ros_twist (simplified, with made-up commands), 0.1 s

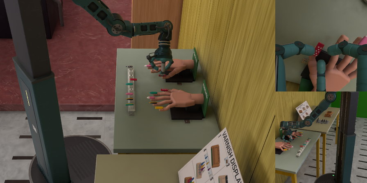R 487 -209 82, -2 6 -100, 56 83 4, 28, tips 0 -22 136, 19 11 137, -20 11 137. Base. Camera -514 -1333 1151, 47 62 -63, 81 -59 3

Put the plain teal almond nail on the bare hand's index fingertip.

twist: {linear: {x: -0.187, y: 0.063, z: 0.002}, angular: {x: -0.09, y: -0.03, z: 0.04}}
gripper: {position: 0.029}
thumb: {thumb_x: 0.000, thumb_y: 0.000, thumb_z: 0.000}
index: {index_x: 0.000, index_y: 0.000, index_z: 0.000}
middle: {middle_x: 0.000, middle_y: 0.000, middle_z: 0.000}
cmd_vel: {linear: {x: 0.000, y: 0.000}, angular: {z: 0.00}}
